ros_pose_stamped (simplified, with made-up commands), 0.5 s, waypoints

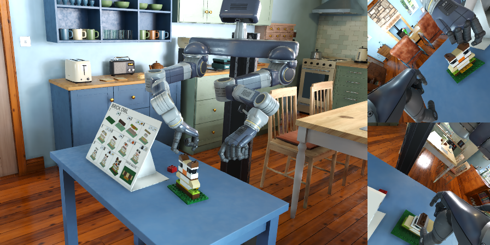R 535 -85 161, 2 -1 -100, -78 63 -2, 38, tips 16 10 115, 16 84 115, 6 43 70, -10 41 61, -21 40 55. L 590 119 175, 0 0 -100, -74 67 0, 26, tips 16 -19 107, 16 -76 108, 6 -43 74, -10 -40 66, -22 -39 60. Base. Camera 1698 331 641, -90 -33 -28, -35 94 3
right_pose: {position: {x: 0.5346, y: -0.0847, z: 0.1613}, orientation: {x: -0.433, y: 0.902, z: -0.006, w: 0.006}}
right_gripper: {position: 0.0384}
right_thumb: {thumb_x: 0.0156, thumb_y: 0.0099, thumb_z: 0.1148}
right_index: {index_x: 0.0159, index_y: 0.0837, index_z: 0.1153}
right_middle: {middle_x: 0.0062, middle_y: 0.0430, middle_z: 0.0696}
right_ring: {ring_x: -0.0096, ring_y: 0.0407, ring_z: 0.0614}
right_little: {little_x: -0.0215, little_y: 0.0398, little_z: 0.0551}
left_pose: {position: {x: 0.5903, y: 0.1190, z: 0.1746}, orientation: {x: -0.408, y: 0.913, z: 0.000, w: 0.000}}
left_gripper: {position: 0.0258}
left_thumb: {thumb_x: 0.0158, thumb_y: -0.0186, thumb_z: 0.1066}
left_index: {index_x: 0.0162, index_y: -0.0758, index_z: 0.1075}
left_middle: {middle_x: 0.0062, middle_y: -0.0431, middle_z: 0.0744}
left_ring: {ring_x: -0.0098, ring_y: -0.0399, ring_z: 0.0660}
left_little: {little_x: -0.0216, little_y: -0.0389, little_z: 0.0596}
base: {forward: 0.0000, left: 0.0000, turn_left: 0.000}

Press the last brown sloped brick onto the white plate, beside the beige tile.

right_pose: {position: {x: 0.4512, y: -0.1098, z: 0.2156}, orientation: {x: -0.432, y: 0.902, z: -0.006, w: 0.005}}
right_gripper: {position: 0.0401}
right_thumb: {thumb_x: 0.0150, thumb_y: 0.0085, thumb_z: 0.1152}
right_index: {index_x: 0.0149, index_y: 0.0847, index_z: 0.1163}
right_middle: {middle_x: 0.0062, middle_y: 0.0438, middle_z: 0.0731}
right_ring: {ring_x: -0.0095, ring_y: 0.0409, ring_z: 0.0643}
right_little: {little_x: -0.0217, little_y: 0.0397, little_z: 0.0587}
left_pose: {position: {x: 0.5896, y: 0.1181, z: 0.1751}, orientation: {x: -0.408, y: 0.913, z: 0.000, w: 0.001}}
left_thumb: {thumb_x: 0.0158, thumb_y: -0.0187, thumb_z: 0.1066}
left_index: {index_x: 0.0161, index_y: -0.0765, index_z: 0.1075}
left_middle: {middle_x: 0.0063, middle_y: -0.0431, middle_z: 0.0736}
left_ring: {ring_x: -0.0098, ring_y: -0.0400, ring_z: 0.0656}
left_little: {little_x: -0.0207, little_y: -0.0388, little_z: 0.0592}
